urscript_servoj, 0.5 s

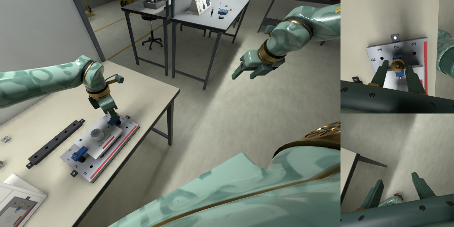R joints 18 121 -29 127 -108 53 44, 375 -479 1071, 37 -14 -92, -39 -92 -1, 64. L joints 98 10 -110 74 -108 86 -42, 525 44 948, 1 1 -100, -98 -19 -1, 39. Torso joints 363. Base. Camera 123 -32 1391, 53 -26 -80, -44 -90 0
servoj([0.3196, 2.1142, -0.5141, 2.2241, -1.8919, 0.9309, 0.7654]) # right
rq_move(107) # right
servoj([1.7018, 0.1808, -1.9168, 1.2887, -1.8913, 1.4939, -0.7255]) # left
rq_move(165) # left
set_torso([0.363])
set_base([0.000, 0.000, 0.0000])

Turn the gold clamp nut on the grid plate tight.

servoj([0.3232, 2.1167, -0.5153, 2.2251, -1.8887, 0.9310, 0.7633]) # right
servoj([1.6385, 0.2054, -1.8118, 1.3000, -2.0158, 1.5780, 0.3529]) # left
set_torso([0.362])
